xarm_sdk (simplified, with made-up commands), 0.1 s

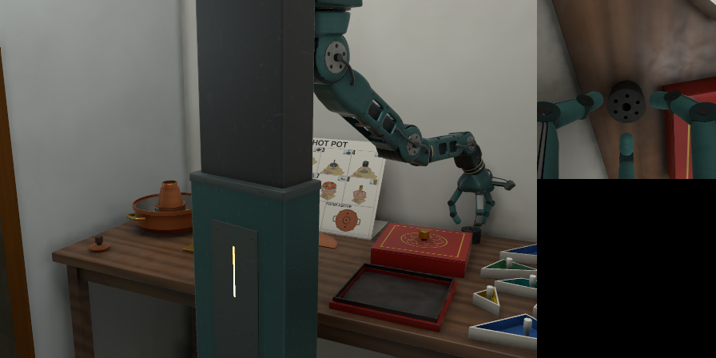R 671 -138 60, 0 0 -100, -91 42 0, 63, tips 0 -40 152, 34 20 152, -34 20 152. Base. Camera -861 -660 542, 74 63 -23, 64 -77 0
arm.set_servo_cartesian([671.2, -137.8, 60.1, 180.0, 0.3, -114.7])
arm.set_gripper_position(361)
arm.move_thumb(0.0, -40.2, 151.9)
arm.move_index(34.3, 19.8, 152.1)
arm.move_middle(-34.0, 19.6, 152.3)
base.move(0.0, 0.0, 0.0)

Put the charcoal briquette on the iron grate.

arm.set_servo_cartesian([671.3, -137.2, 39.6, 180.1, -0.1, -114.7])
arm.set_gripper_position(325)
arm.move_thumb(0.0, -36.6, 152.0)
arm.move_index(30.6, 17.4, 151.2)
arm.move_middle(-29.9, 17.2, 151.3)
